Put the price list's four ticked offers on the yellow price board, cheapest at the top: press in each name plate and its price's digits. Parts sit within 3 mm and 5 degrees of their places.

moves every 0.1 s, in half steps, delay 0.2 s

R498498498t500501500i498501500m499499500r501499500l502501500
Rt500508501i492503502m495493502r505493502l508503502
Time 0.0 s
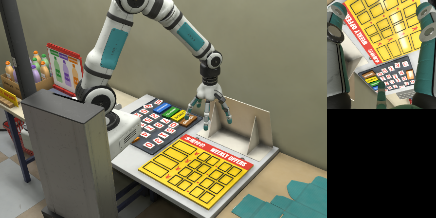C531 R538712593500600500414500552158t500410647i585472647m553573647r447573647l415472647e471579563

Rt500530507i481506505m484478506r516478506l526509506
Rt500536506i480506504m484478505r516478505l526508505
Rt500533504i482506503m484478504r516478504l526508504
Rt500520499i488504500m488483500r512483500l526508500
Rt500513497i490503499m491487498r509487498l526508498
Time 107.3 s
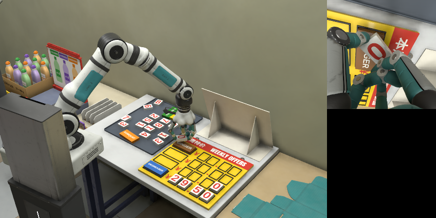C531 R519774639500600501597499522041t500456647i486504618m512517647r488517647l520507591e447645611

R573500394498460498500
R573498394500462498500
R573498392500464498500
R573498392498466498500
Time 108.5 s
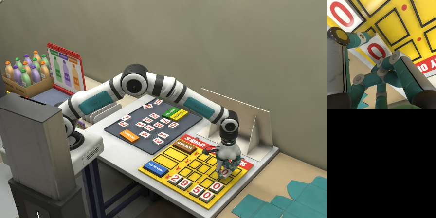C531 R559776581501600501565499576041t500456647i486504618m512517647r488517647l520507591e468667585

hold
hold
hold
hold
hold
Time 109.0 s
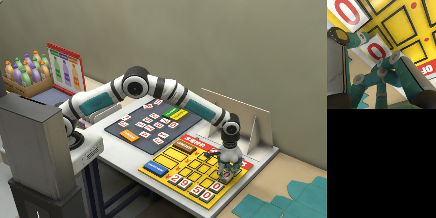C531 R560777580501600501565498576041t500456647i486504618m512517647r488517647l520507591e468667585

R496496502
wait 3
R496506498500500502500
R496512498
R496514498500498502500
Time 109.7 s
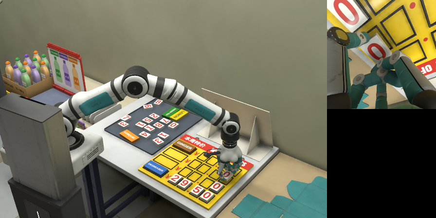C531 R559777581501600501565498576041t500456647i486504618m512517647r488517647l520507591e468667585

R498510498
R498506498
hold
Rt500499500m501500499r500500501
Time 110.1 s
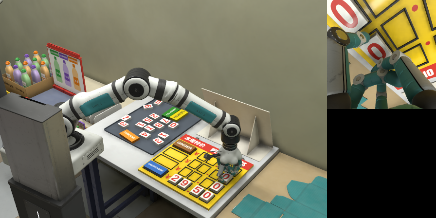C531 R559780580500600501564499577041t500455647i486504618m511517647r488517646l520507591e469669585

Rt500499500m502499499r499500501
Rt500495500m504504500r495506500
Rt500493500m505506500r493509499
Rt500493499m505507501
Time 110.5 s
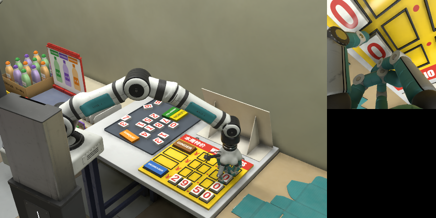C531 R559780580500600501564499577043t500453647i486504618m512517647r488517647l520507591e469669585

Rt500498500m502503500r497504500
Rt500501499m499500500r501499500
Rt500505500m497497500
Rt500507500m498498500r502497500
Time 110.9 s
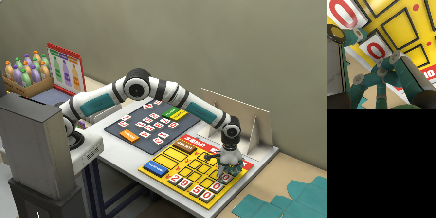C531 R559780581500600501564499577057t500449646i486504618m516523647r482525646l520507591e469669585

Rt500503501
Rt500499501
Rt500496500m501500500
Rt500496500
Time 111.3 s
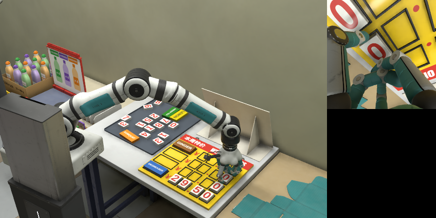C531 R559780580500600501564499577050t500453647i486504618m514521647r484522646l520507591e469669585

Rt500498500
Rm500501500
R498494500t500501500
R498474500498500502500
R494456497494500505500
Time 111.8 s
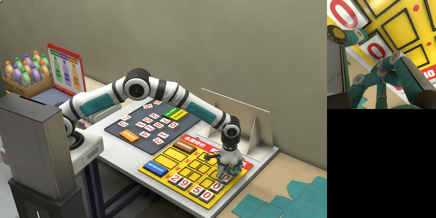C531 R559780581500600501564499577052t500451647i486504618m515521647r484522646l520507591e469669585

R475466474492500505500
R459490456492500505500
R468512463494500505500
R488524485
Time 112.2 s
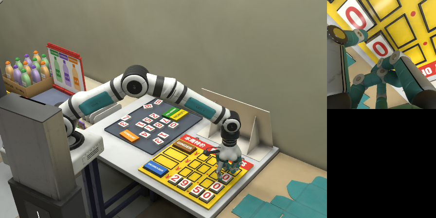C531 R555775576496600497564505577052t500451647i486504618m515521647r484522646l520507591e467665584

R498538498
R498542500m501500500r500500501
R494542499m500504502r499503503
R492534497m500510505r499507505
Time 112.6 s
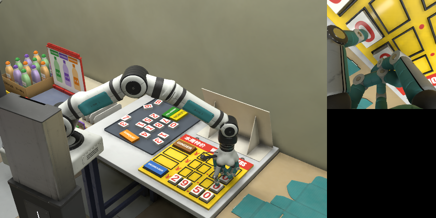C531 R554778574497600497564504577047t500451647i486504618m516517644r485517644l520507591e468666583

R492502497m497511505r500509505
R492474497t500501500m494513505r500511505
R494472499m495514504r500512505
R498480500t500499500m500503501r499503501
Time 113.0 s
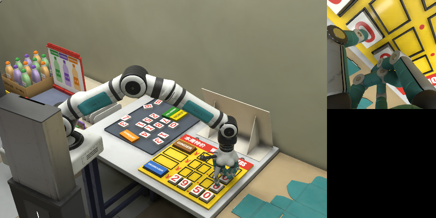C531 R553775574496600496564506577056t500451647i486504618m512527648r486526648l520507591e467665583

Rt500499500m503495499r499496499
Rm504491498r499493497
R494496505500502500500m503493498
R480496522500508498500r500497499
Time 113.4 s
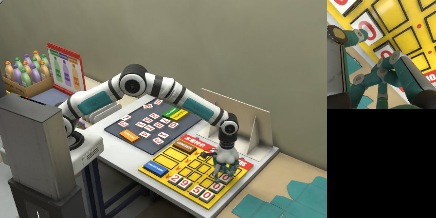C531 R553774574495600496564506577055t500451647i486504618m514524648r484524648l520507591e466664583

R464494544500518498500
R451494566500528498500r500499500
R440496579500536498500m500499500
R433498590500544498500
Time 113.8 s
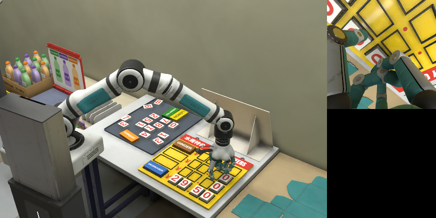C531 R546774585496600496575506566053t500451647i486504618m515522647r484522647l520507591e463658587

R428496596500550496500
R426496598500556496500
R426496596502560498500
R428498596502562498500
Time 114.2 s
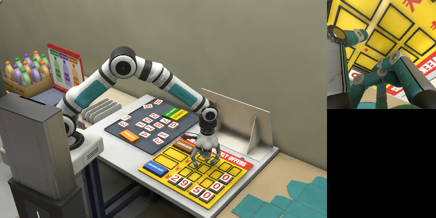C531 R533774603498600496592504538052t500451647i486504618m515521647r484522647l520507591e454648596

R428498596502562498500
R426498598502562498500
R426498596502562498500
R426498596502560498500
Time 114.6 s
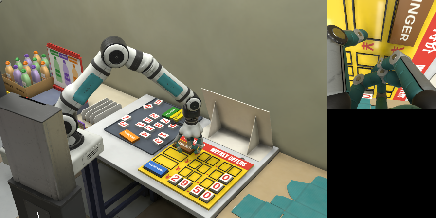C531 R518774624498600498600501493052t500451647i486504618m515521647r484522647l520507591e446642605

R428496596502558498500
R431496592502552500500
R435498585502546500500
R443502574502536500500
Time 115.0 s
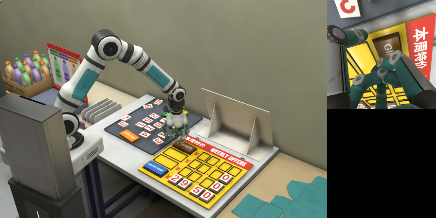C531 R501773647499600499586500450052t500451647i486504618m515521647r484522647l520507591e438639613

R452504561502528500500
R468514542502520500500
R480520524502512500500
R491516511
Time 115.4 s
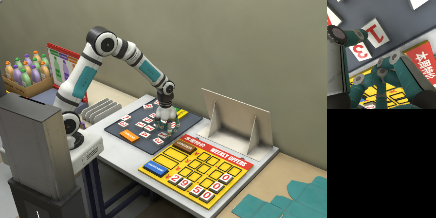C531 R493775659500600499576499435052t500451647i486504618m515521647r484522647l520507591e435639619

hold
hold
hold
hold
hold
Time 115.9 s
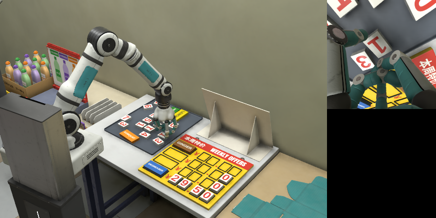C531 R492777660500600500575500433052t500451647i486504618m515521647r484522647l520507591e435640621

R500500496
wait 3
R500508500
R500518500
R500522500
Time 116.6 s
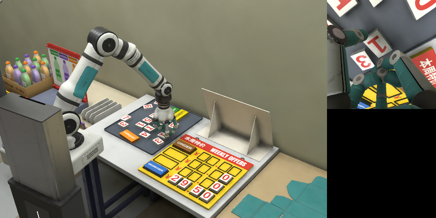C531 R492778660500600500575500433052t500451647i486504618m515521647r484522647l520507591e436640621

R500520500
R500514498
hold
hold
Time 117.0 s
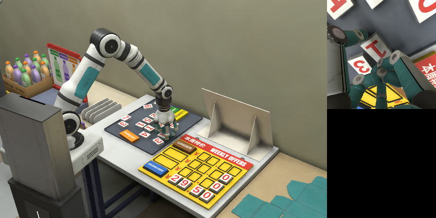C531 R492782660500600500575500433052t500451647i486504618m515521647r484522647l520507591e438642622

hold
Rt500504500m496495500r504495500
hold
hold
hold
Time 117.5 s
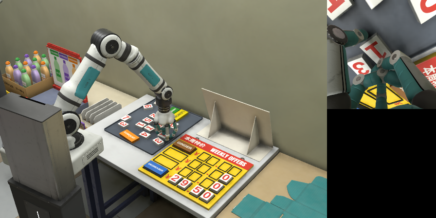C531 R492783660500600500575500433046t500453647i486504618m513519647r486519647l520507591e438642622

Rt500504500m498497499r501498499
Rt500506499m498496498r502497498
Rt500508498m498495497r502496497
Rt500510497m498495496r502495497
Rt500511496m498494496r502495497
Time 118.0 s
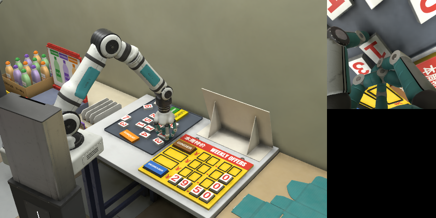C531 R492783660500600500575500433043t500455647i486504618m512517647r488517647l520507591e438642622

Rt500511496r502494498
hold
hold
R502472496502496500500
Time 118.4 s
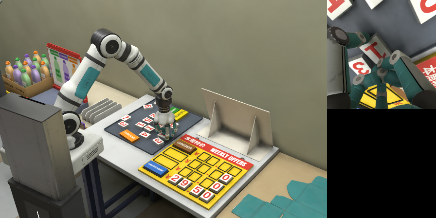C531 R492783660500600500575500433042t500456645i486504618m512518646r488518647l520507591e438642622

R509450491502488500500
R533452470500470500500
R559470450500450500500
R572486438500436500500
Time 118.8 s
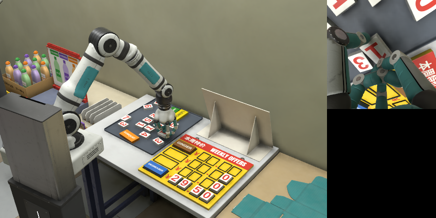C531 R495775658500600500581500442042t500456645i486504618m512518646r488518647l520507591e436639619

R574494438498428498500
R572498440498426498500
R568498443498426500500
R566500443500424500500
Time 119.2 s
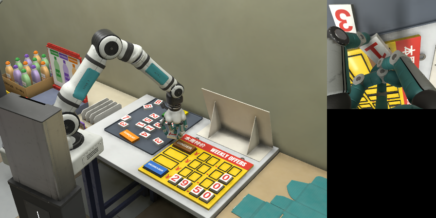C531 R509773646500600500598500482042t500456645i486504618m512518646r488518647l520507591e442642613

R566500443500424498500
R568498441498426498500
R570498440498430498500
R565500445500440500500
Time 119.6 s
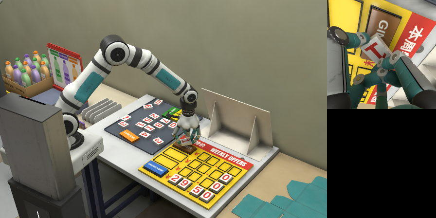C531 R523774634500600500593500536042t500456645i486504618m512518646r488518647l520507591e450647608

R555504452500452500500
R541512466498466498500
R526518477498476498500
R511512489
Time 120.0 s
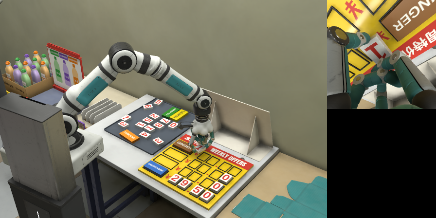C531 R537775623500600500571500571042t500456645i486504618m512518646r488518647l520507591e457653604

hold
R498496500500500498500
hold
R496498500
